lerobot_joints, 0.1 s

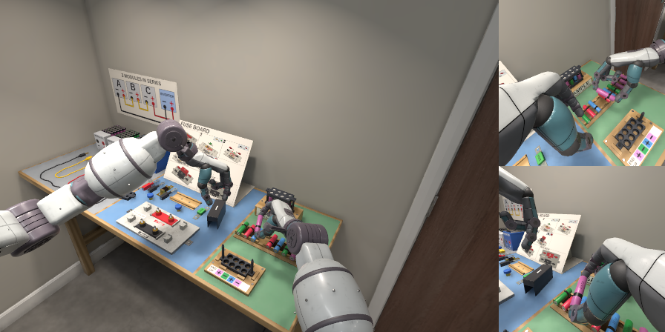R joints 50 29 -46 90 61 -37 21, 776 26 989, 8 62 -78, 89 31 33, 39, tips 21 18 153, 22 98 154, 9 56 79. L joints 52 35 -29 98 61 -83 17, 719 166 1072, -18 -24 -95, -92 39 8, 21, tips 22 -29 153, 23 -86 154, 8 -54 92. Torso joints 558. Base. Camera 144 -287 1622, 75 43 -50, 52 -85 4
{"right_j1.pos": 49.8, "right_j2.pos": 29.1, "right_j3.pos": -46.3, "right_j4.pos": 89.7, "right_j5.pos": 60.9, "right_j6.pos": -36.7, "right_j7.pos": 20.9, "right_grip.pos": 33, "right_thumb_x.pos": 21.4, "right_thumb_y.pos": 17.5, "right_thumb_z.pos": 153.2, "right_index_x.pos": 22.0, "right_index_y.pos": 97.8, "right_index_z.pos": 154.4, "right_middle_x.pos": 8.7, "right_middle_y.pos": 55.9, "right_middle_z.pos": 79.0, "left_j1.pos": 52.3, "left_j2.pos": 35.5, "left_j3.pos": -29.4, "left_j4.pos": 98.1, "left_j5.pos": 60.8, "left_j6.pos": -82.7, "left_j7.pos": 17.4, "left_grip.pos": 17, "left_thumb_x.pos": 22.1, "left_thumb_y.pos": -29.0, "left_thumb_z.pos": 152.8, "left_index_x.pos": 22.7, "left_index_y.pos": -85.8, "left_index_z.pos": 154.2, "left_middle_x.pos": 8.3, "left_middle_y.pos": -54.3, "left_middle_z.pos": 92.1, "t1.pos": 558.2, "forward.pos": 0.0, "left.pos": 0.0, "turn_left.pos": 0.0}

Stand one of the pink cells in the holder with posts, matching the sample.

{"right_j1.pos": 49.0, "right_j2.pos": 31.0, "right_j3.pos": -46.5, "right_j4.pos": 89.5, "right_j5.pos": 79.3, "right_j6.pos": -31.0, "right_j7.pos": 0.7, "right_grip.pos": 20, "right_thumb_x.pos": 22.4, "right_thumb_y.pos": 30.1, "right_thumb_z.pos": 152.1, "right_index_x.pos": 23.3, "right_index_y.pos": 85.8, "right_index_z.pos": 153.3, "right_middle_x.pos": 8.7, "right_middle_y.pos": 56.0, "right_middle_z.pos": 79.0, "left_j1.pos": 55.2, "left_j2.pos": 33.0, "left_j3.pos": -30.5, "left_j4.pos": 93.8, "left_j5.pos": 61.8, "left_j6.pos": -85.1, "left_j7.pos": 18.4, "left_grip.pos": 20, "left_thumb_x.pos": 21.7, "left_thumb_y.pos": -26.8, "left_thumb_z.pos": 152.9, "left_index_x.pos": 22.5, "left_index_y.pos": -88.9, "left_index_z.pos": 154.3, "left_middle_x.pos": 8.6, "left_middle_y.pos": -54.4, "left_middle_z.pos": 92.0, "t1.pos": 558.3, "forward.pos": -0.1, "left.pos": 0.2, "turn_left.pos": 0.0}
